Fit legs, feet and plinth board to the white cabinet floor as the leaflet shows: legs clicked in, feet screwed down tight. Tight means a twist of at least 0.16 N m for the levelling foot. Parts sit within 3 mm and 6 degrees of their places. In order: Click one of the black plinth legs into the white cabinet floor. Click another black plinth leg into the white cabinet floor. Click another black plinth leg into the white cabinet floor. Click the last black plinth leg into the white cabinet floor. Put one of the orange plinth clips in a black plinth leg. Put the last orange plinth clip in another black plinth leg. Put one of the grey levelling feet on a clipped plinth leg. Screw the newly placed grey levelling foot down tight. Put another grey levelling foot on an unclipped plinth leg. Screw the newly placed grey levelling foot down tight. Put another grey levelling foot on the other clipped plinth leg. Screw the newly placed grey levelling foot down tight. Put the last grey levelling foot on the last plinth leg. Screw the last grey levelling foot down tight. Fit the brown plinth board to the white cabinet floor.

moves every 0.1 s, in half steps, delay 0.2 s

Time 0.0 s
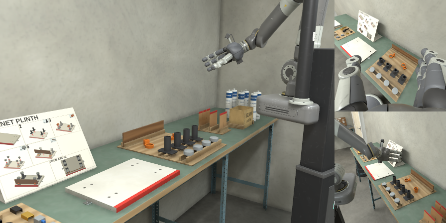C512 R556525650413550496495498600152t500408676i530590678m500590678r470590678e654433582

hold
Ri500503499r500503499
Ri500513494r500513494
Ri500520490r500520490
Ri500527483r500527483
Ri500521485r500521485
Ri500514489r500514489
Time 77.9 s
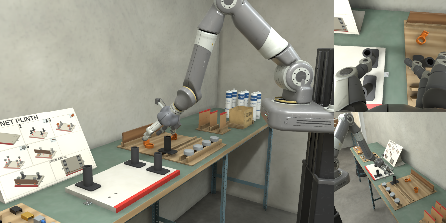C512 R488603600444573539557500582078t500448676i530623659m500550678r470623659e555459556

R574504581
R564502571
R547502552502498500500
R530502534
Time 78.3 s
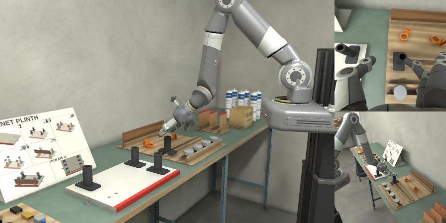C512 R504603617443573539557500582078t500448676i530622659m500550678r470623659e561457574

R517502519
R507500507
R502500500
hold
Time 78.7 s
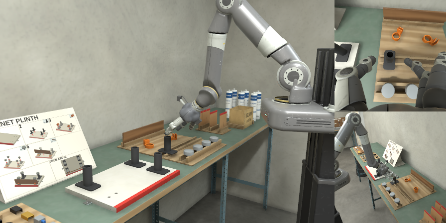C512 R509604622443572539556500583078t500448676i530622659m500550678r470623659e562457579

hold
hold
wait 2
R495506503t500508500i500502498m500492500r500502498
R490514508t500512500m500488500
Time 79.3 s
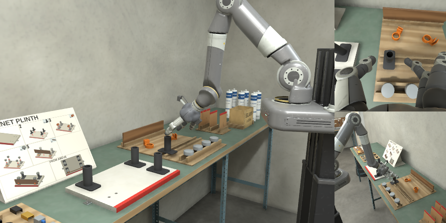C512 R509604622443572539556500583078t500448676i530622659m500550678r470623659e562457579

R481528513500502500500t500512500m500488500
R475536516t500512500m500488500
R477542514t500512500m500488500
R484542511t500512500m500488500e468540510
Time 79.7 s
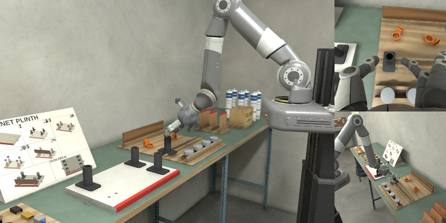C512 R505609625443573539557500582053t500460676i530621660m500537678r470622659e557463581

R491534506t500512500m500489500
R495520503t500509498i500502498m500487497r500501499
R500510502t500519493i500499501m500471488r500498501
Rt500530486i500496503m500454475r500495504
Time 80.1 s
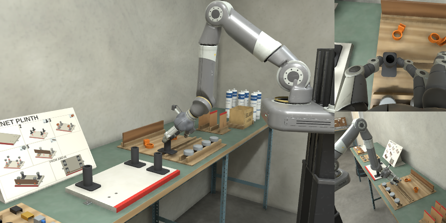C512 R502616627443572539557500582031t500471676i530621660m500526678r470622660e552469583

Rt500533484i500493505m500451471r500493505
Rt500534484i500492506m500450471r500494504
Ri500492506m500451472r500496503
Rt500533485i500492505
